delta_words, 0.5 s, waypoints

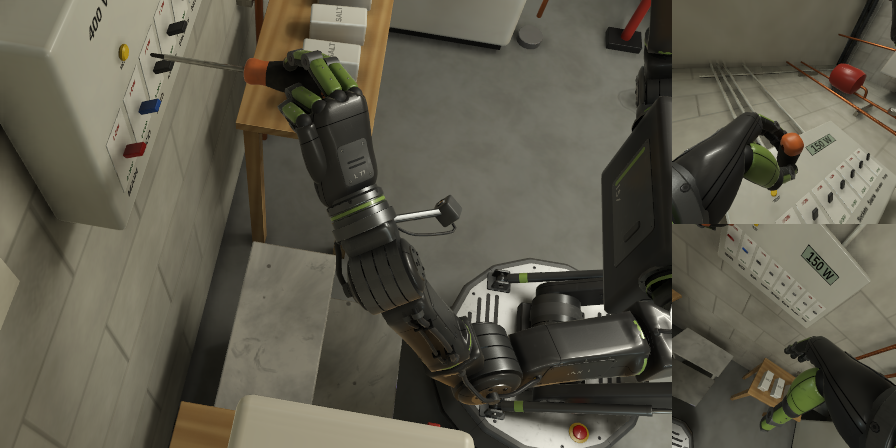R 255 631 738, 0 100 0, -99 0 16, 96, tips 15 -12 123, 21 106 124, 4 106 125, -13 107 122, -28 104 102. L 2 599 481, -56 21 80, -4 96 -28, 26, tips 16 -26 124, 24 -67 126, 6 -67 125, -10 -43 56, -22 -42 51. Camera 1931, 6 88 46, 100 -7 0

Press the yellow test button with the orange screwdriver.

R right 0 tipaway 0 L left 29 down 3 away 4 tipaway 0 close 15t499484496i499509498m500508497r500500500l500500500
